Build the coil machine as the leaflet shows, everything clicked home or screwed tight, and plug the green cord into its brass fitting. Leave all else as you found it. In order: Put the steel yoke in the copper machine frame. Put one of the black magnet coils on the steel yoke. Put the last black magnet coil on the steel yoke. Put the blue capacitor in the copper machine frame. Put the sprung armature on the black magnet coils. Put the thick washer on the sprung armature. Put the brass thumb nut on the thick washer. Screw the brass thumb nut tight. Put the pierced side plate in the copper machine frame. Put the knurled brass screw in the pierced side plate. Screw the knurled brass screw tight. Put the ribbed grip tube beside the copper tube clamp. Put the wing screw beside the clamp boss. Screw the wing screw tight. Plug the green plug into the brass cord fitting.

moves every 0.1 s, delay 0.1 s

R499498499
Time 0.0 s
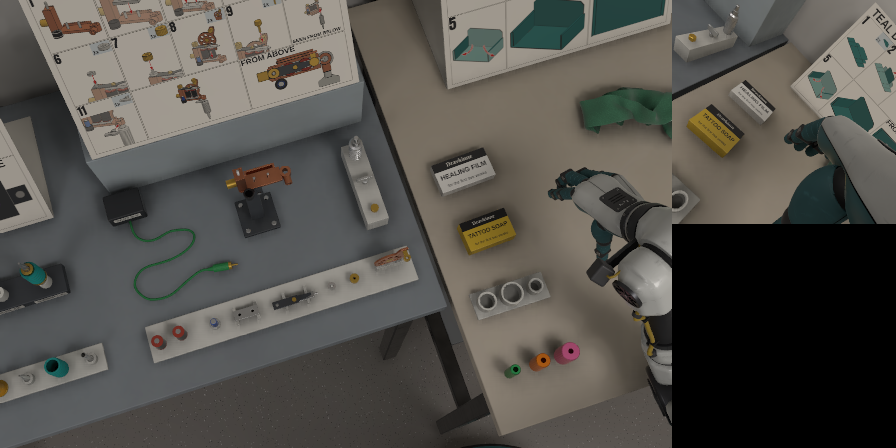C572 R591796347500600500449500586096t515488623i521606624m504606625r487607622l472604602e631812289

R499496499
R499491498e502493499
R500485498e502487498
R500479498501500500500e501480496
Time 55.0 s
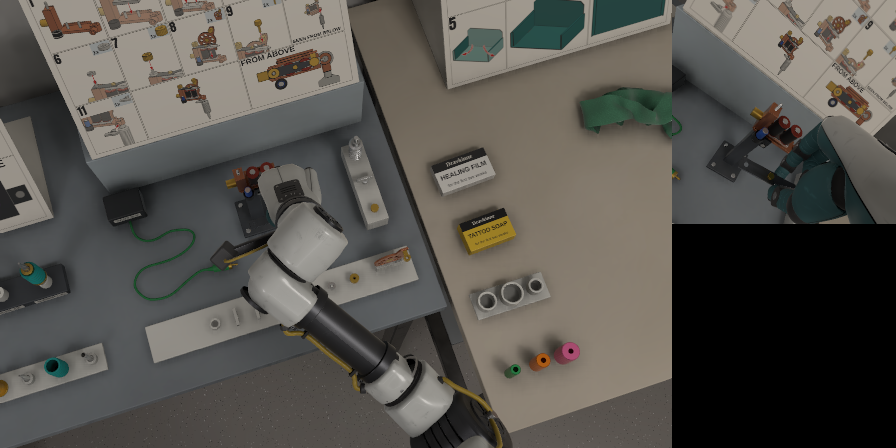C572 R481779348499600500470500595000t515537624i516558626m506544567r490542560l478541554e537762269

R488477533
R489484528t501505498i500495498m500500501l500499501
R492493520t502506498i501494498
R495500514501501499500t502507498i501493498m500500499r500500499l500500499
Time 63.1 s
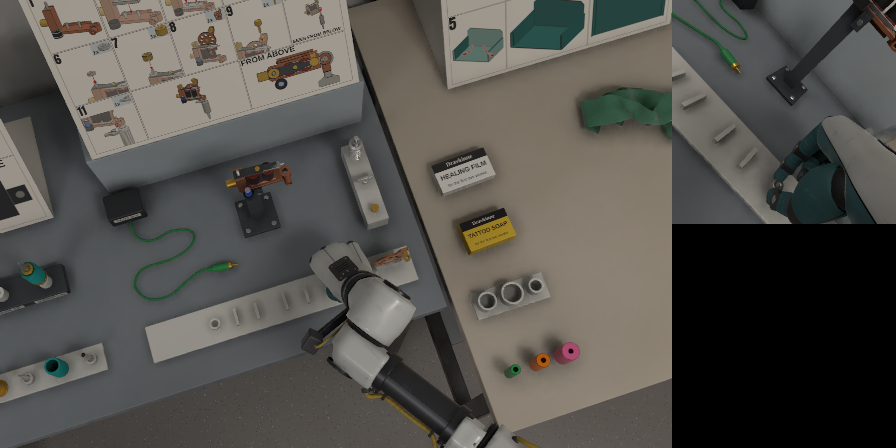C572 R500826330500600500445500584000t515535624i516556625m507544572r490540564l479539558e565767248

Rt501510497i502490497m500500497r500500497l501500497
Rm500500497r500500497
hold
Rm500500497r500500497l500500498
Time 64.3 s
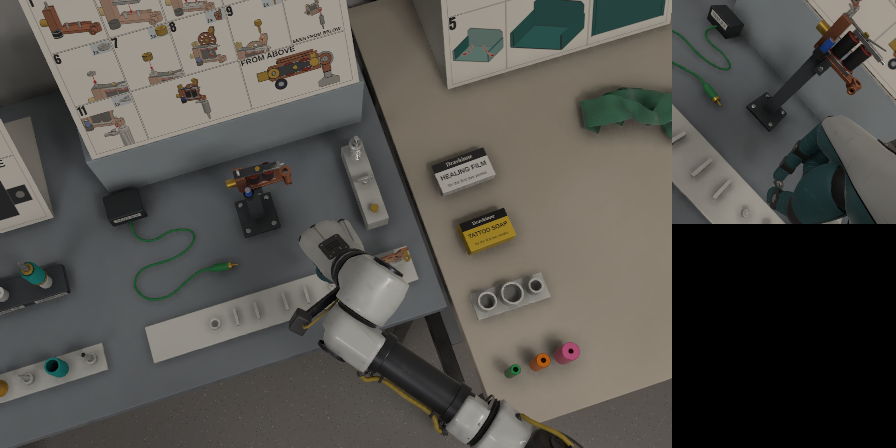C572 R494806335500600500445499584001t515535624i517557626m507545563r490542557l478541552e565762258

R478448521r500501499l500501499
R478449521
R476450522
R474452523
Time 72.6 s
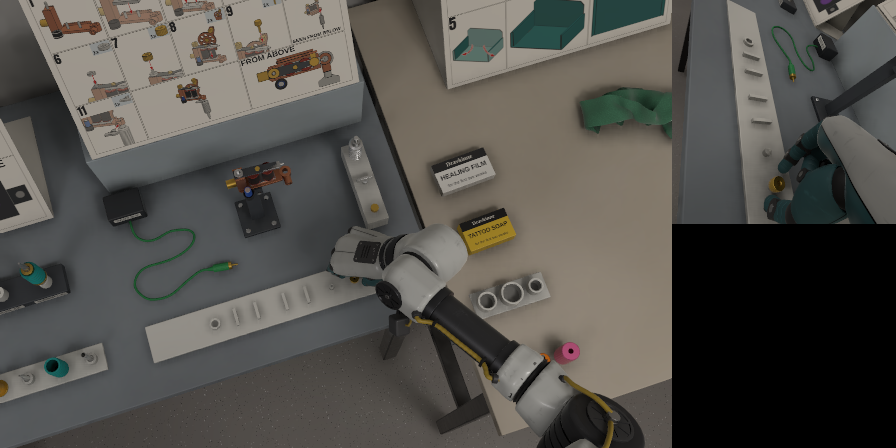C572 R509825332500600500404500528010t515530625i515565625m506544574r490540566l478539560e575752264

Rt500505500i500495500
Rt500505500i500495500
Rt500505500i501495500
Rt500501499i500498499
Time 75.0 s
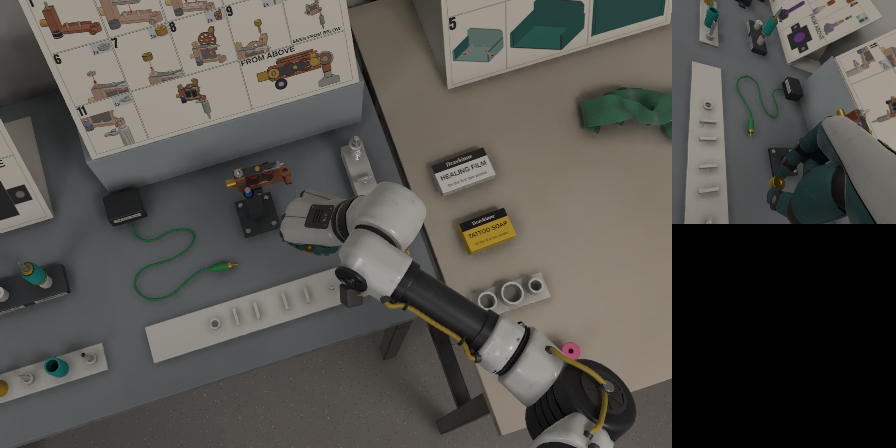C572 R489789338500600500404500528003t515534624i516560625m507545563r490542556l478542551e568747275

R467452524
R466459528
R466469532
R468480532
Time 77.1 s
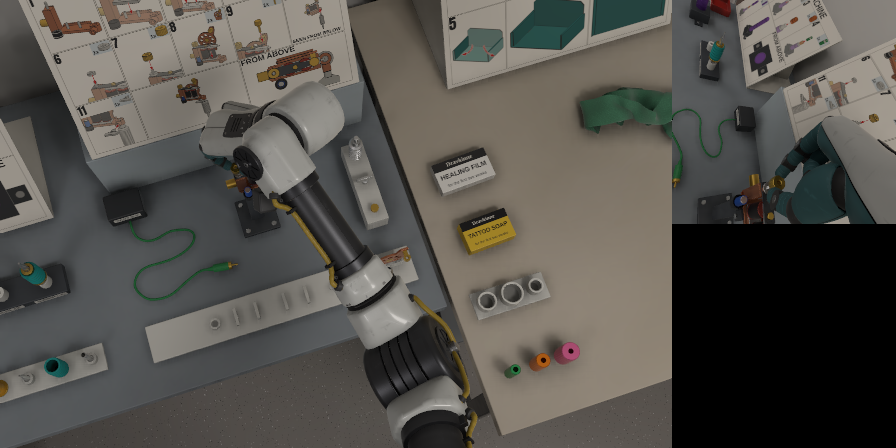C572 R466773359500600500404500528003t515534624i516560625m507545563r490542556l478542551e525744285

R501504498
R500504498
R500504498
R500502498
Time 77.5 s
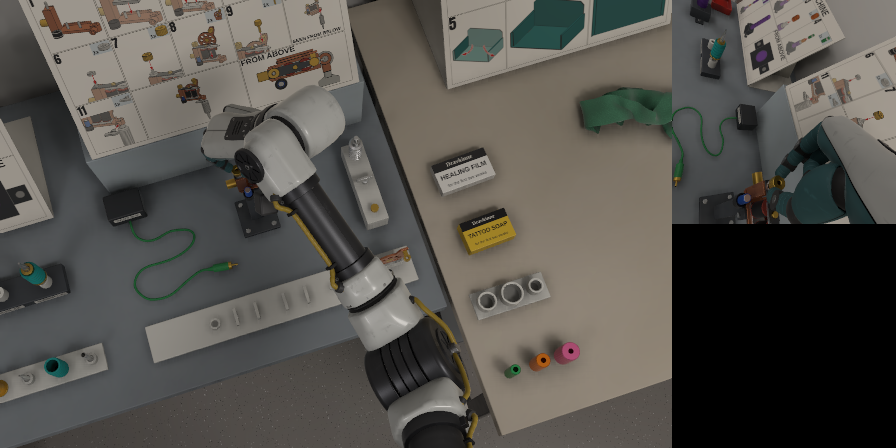C572 R467776359500600500404500528003t515534624i516560625m507545563r490542556l478542551e525745285

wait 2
Rt501505498i501495498m500500501r500500501l500500501
Rt500496500i500504500m500500502r500499502
Rt499495500i501505500m500500503r500499503l500499502
Rt495497500i505503500
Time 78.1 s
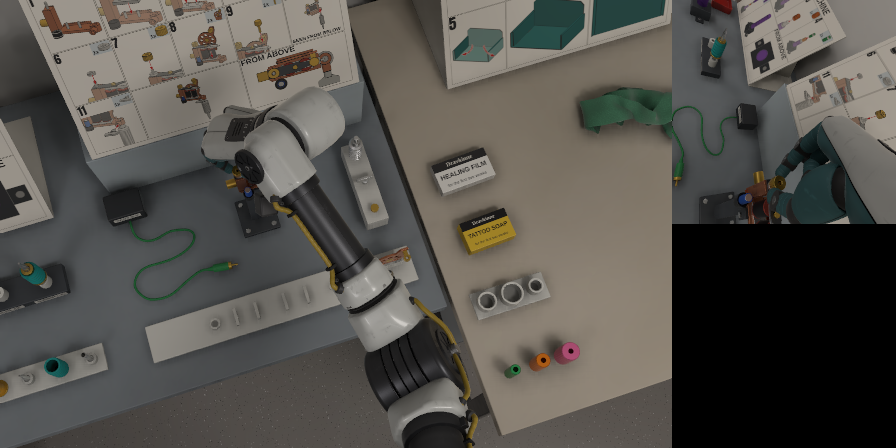C572 R467776359500600500404500528006t515533624i516561625m507545564r490541557l478542552e525745285

Rt491501500i509499500m500500502r500500502l501499502
Rt489505500i511495500m500500502r500500502
Rt492507500i507494500
Rt498508500i501493500m500500502l500500501
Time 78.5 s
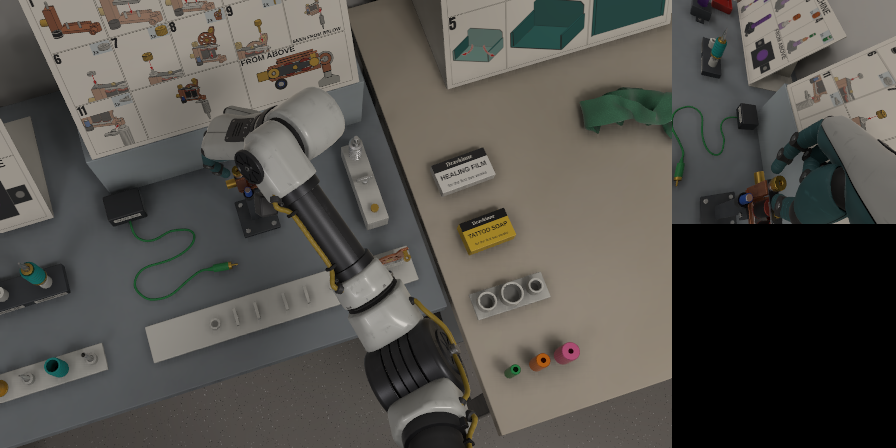C572 R467776359500600500404500528005t504533624i527560625m507545567r490541560l478541554e525745285

Rt505509499i496491498r500500501
Rt509510499i495490497l500500501
Rt509505499i496494498r500500501
hold
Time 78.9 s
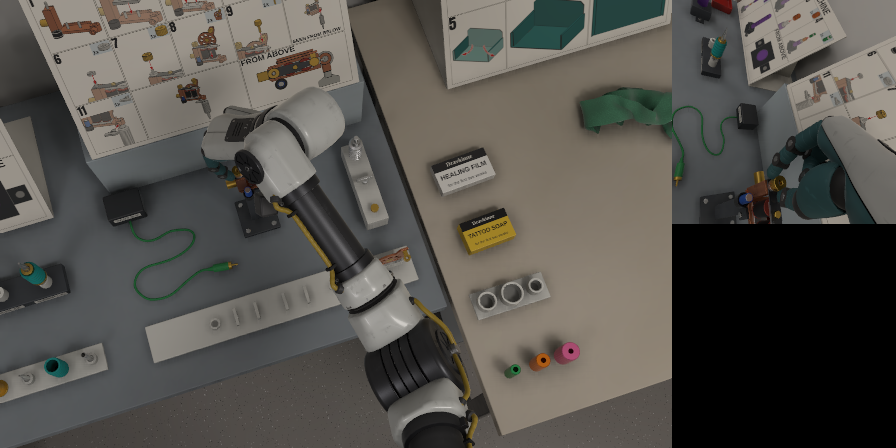C572 R467776359500600500404500528000t505540624i525555625m507545568r490541561l478541555e525745285

Rt509505499i497495498
Ri496494497m500500501
Rt509507498
Rt509507497i496493497r500500501
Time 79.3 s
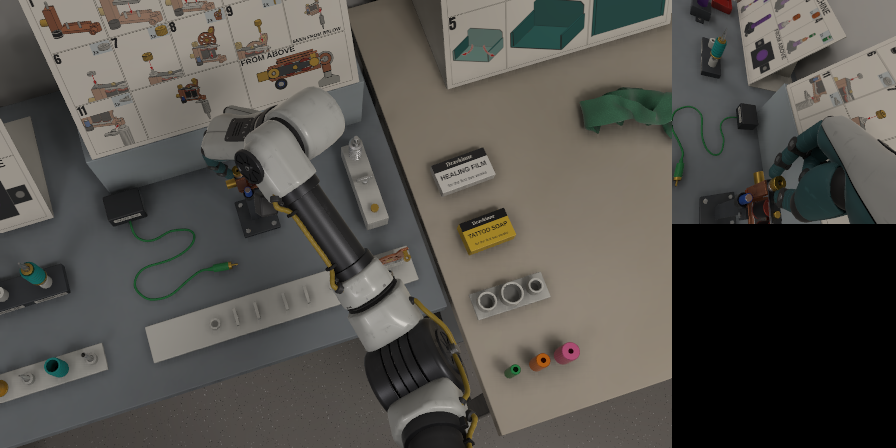C572 R466776359500600500404500528000t508537625i522557625m507545569r490541562l478541555e525745285

Rt509508497i497492497
Rt508509497i497492497
Rt507510497i499491497l500500501
Rt503500500i498501500
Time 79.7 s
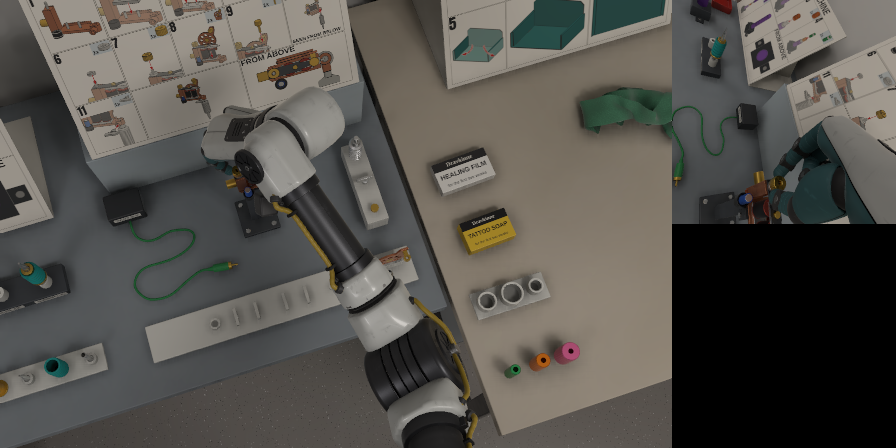C572 R466776359500600500404500528003t513534625i516559625m507545569r490541562l478541555e525745285

Rt502497500i499504500
Rt501496500i499505500
Rt498497500i502503500
Rt492500500i507500500
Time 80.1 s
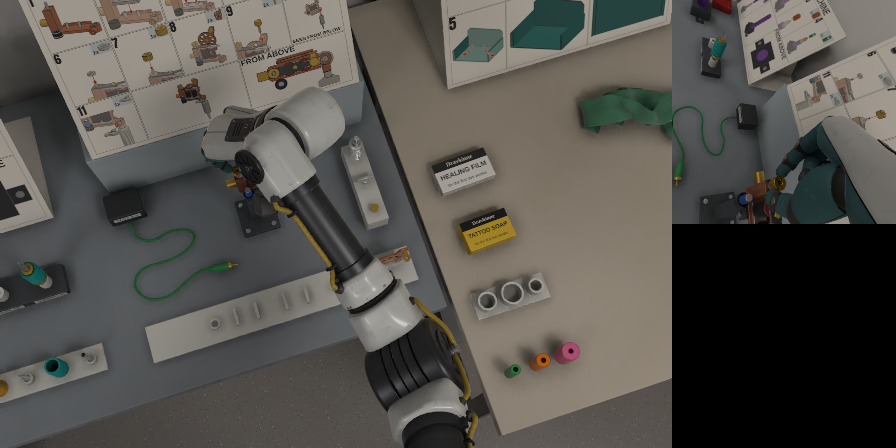C572 R467776359500600500404500528008t515531625i515563625m507545569r490541563l478541556e525745285

Rt488504500i511496500
Rt489506500i511494500
Rt495507499i505494499
Rt503508499i499492498
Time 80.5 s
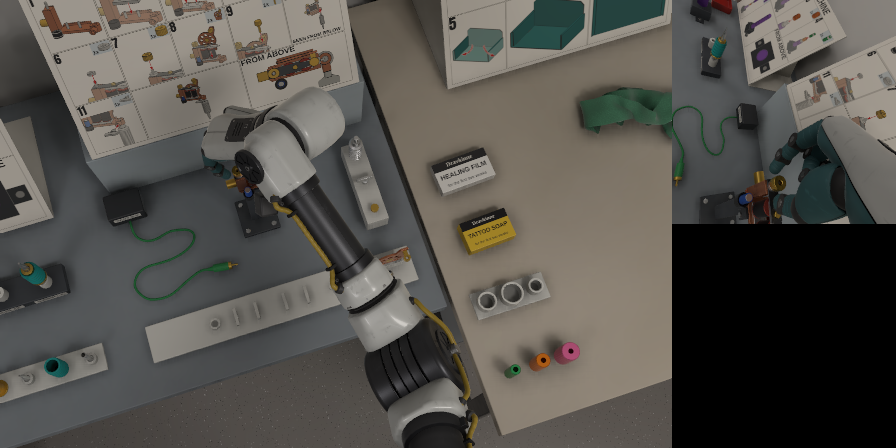C572 R467776359500600500404500528003t503534625i528559626m507545569r490541563l478541556e525745285

Rt508510498i495490497
Rt509506499i495493498
hold
Rt508505499
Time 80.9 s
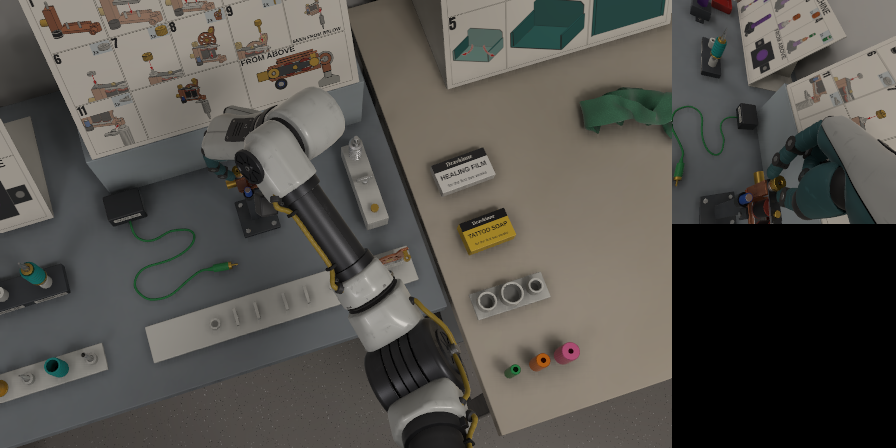C572 R467776359500600500404500528000t506539624i524555625m507545569r490541563l478541556e525745285

Rt508506499i496495498
Rt509506498
Rt510507497i496494497
Ri496493497
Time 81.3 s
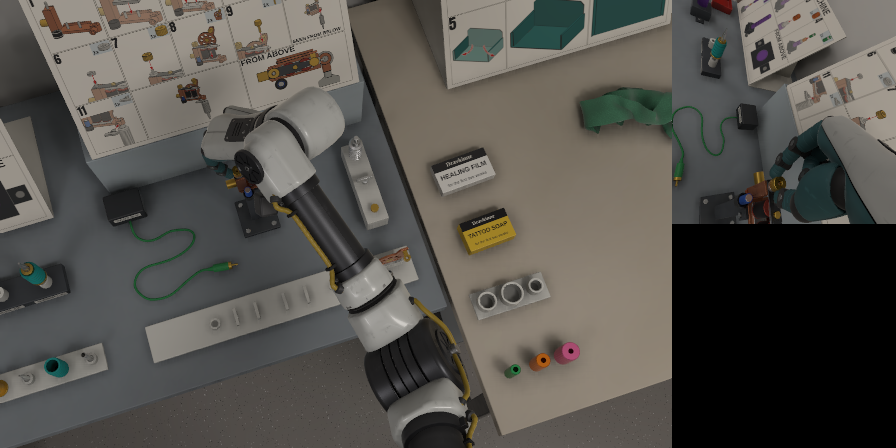C572 R466776359500600500404500528000t509536625i521557625m507545569r490541563l478541556e525745285

Rt509509497
hold
Rt503500500i498501500
Rt502498500i499503500
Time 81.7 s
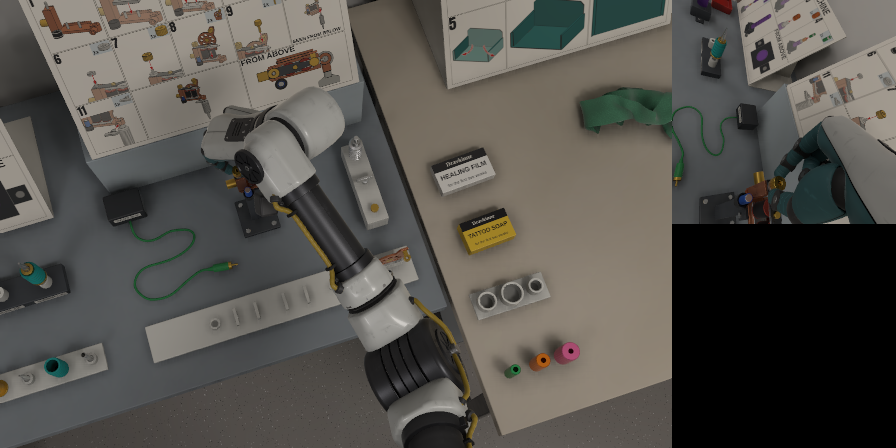C572 R466776359500600500404500528003t514534625i516559625m507545569r490541563l478541556e525745285

Rt502496500i499505500
Rt500497500i501504500
Rt494498500i505502500
Rt489502500i510498500
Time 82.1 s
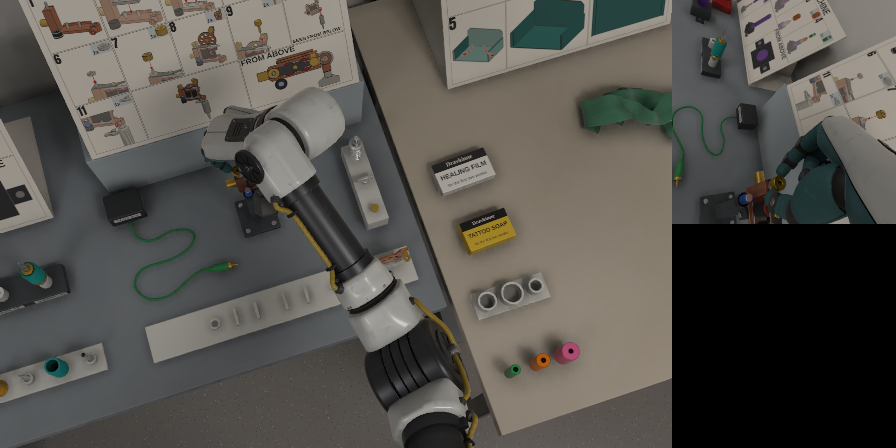C572 R467776359500600500404500528009t515531625i516564625m507545569r490541563l478541556e525745285

Rt487506500i511494500
Rt492507500i507493500
Rt500508499i501492499
Rt506510499i496491498
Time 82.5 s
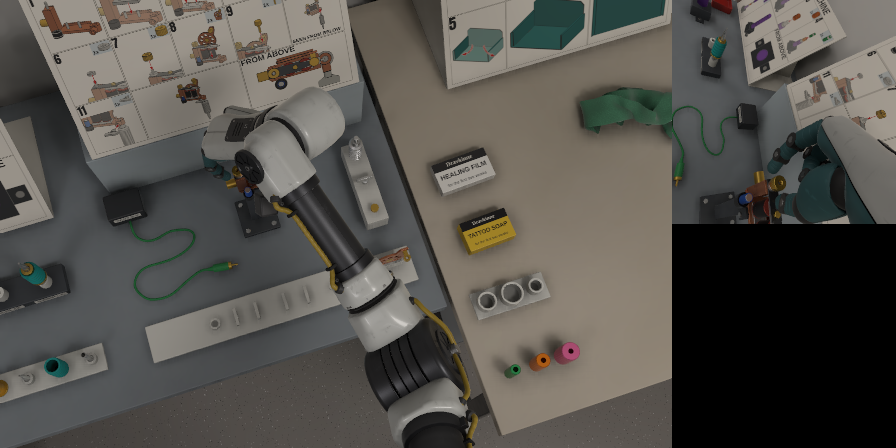C572 R467776359500600500404500528001t502536625i528558626m507545569r490541563l478541556e525745285

Rt509510498i495490497
Rt508505499i496494498
Rt508505499
Rt509505499i497495498
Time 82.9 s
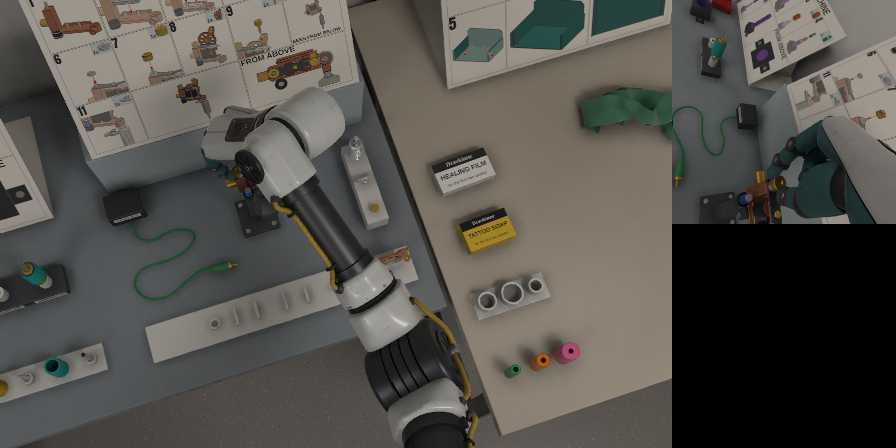C572 R467776359500600500404500528000t506539624i524555625m507545569r490541563l478541556e525745285

Rt509506498i496495497
Rt509507498i495494497
Rt509507497
Rt509509497i496492497
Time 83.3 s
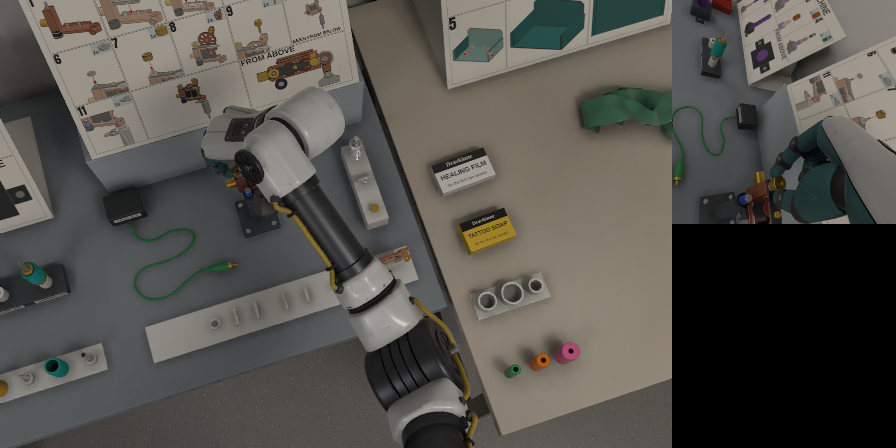C572 R466776359500600500404500528001t509536625i520558625m507545569r490541563l478541556e525745285

hold
Rt507510497
Rt503499500i499502500
Rt502496500i499505500
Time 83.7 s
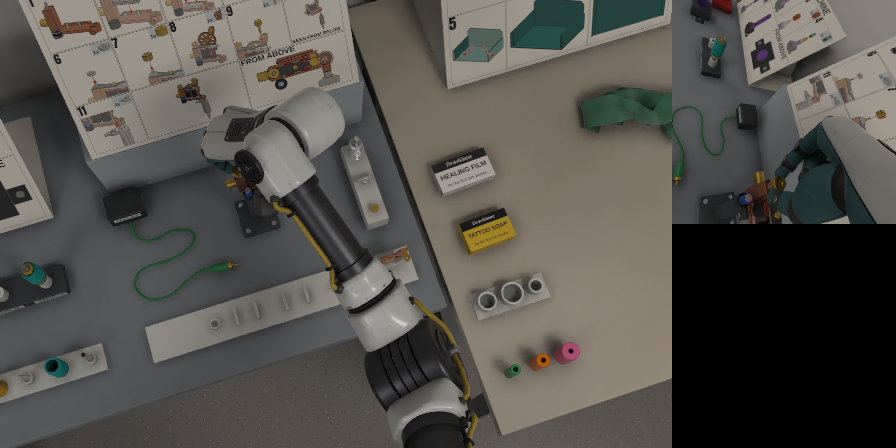C572 R466776359500600500404500528003t514534625i516559625m507545569r490541563l478541556e525745285

hold
Rt496497500i503503500
Rt491501500i508499500
Rt488504500i512496500
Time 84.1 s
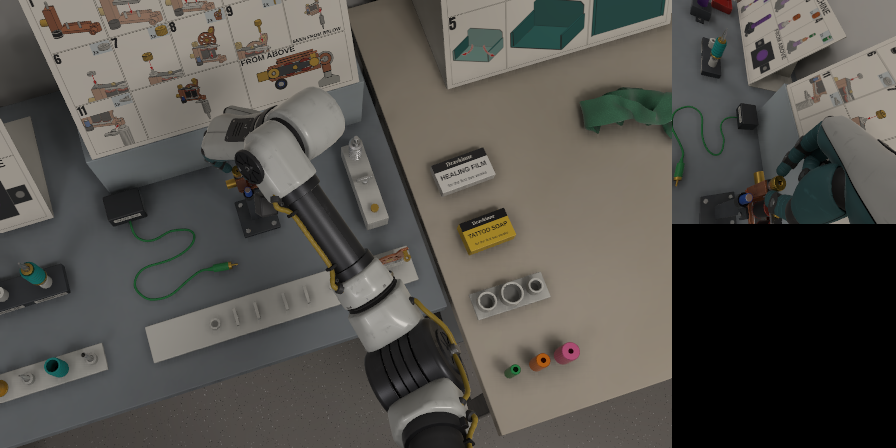C572 R467776359500600500404500528009t513530625i517564625m507545569r490541563l478541556e525745285

Rt490506500i510494500
Rt497507499i504493499
Rt503509499i497491498
Rt508510498i494490497
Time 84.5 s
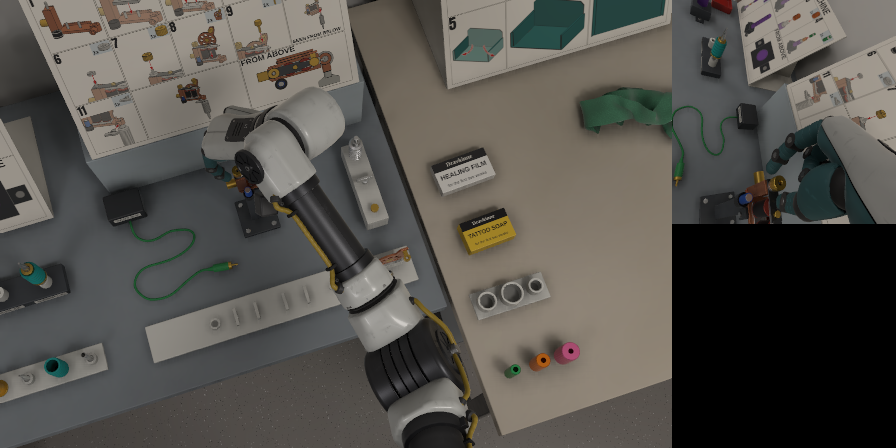C572 R467776359500600500404500528000t503537625i528557625m507545569r490541563l478541556e525745285

Rt509506499i496493498
Ri497495498
Rt508505499i497495498
Rt508506499i496495498
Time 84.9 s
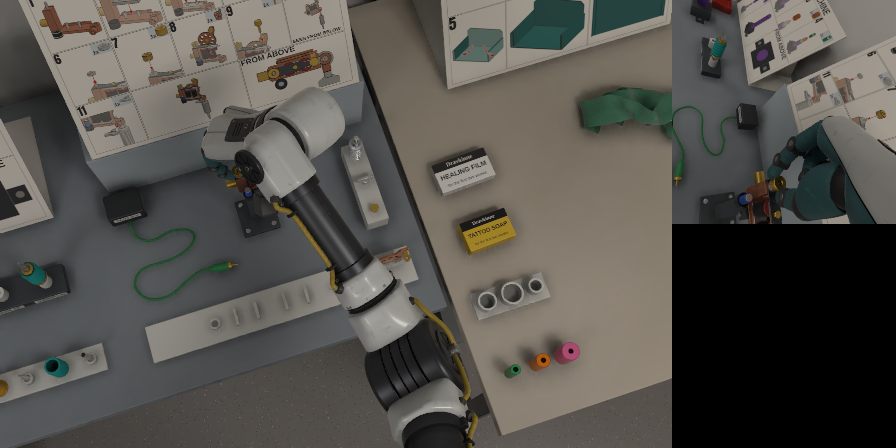C572 R467776359500600500404500528000t506538624i524555625m507545569r490541563l478541556e525745285

Rt509507498i496494497
Rt509507497i496493497
Rt509508497i496493497
Rt509509497
